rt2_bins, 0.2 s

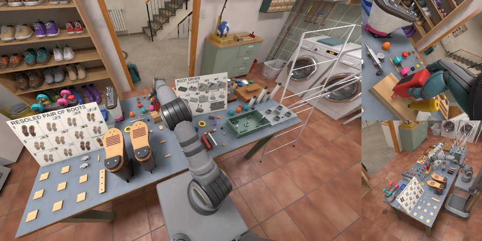R 669 48 196, 3 -7 -100, 98 20 2, 36, tips 19 15 105, 17 63 105, 2 63 106. Base. Head -22 50. Camera 12 130 741, 60 -24 -77, -37 -93 0

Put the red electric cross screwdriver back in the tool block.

0 128 128 128 128 128 128 184 129 108 134 128 139 131 127 135 130 128 128 128 128 128
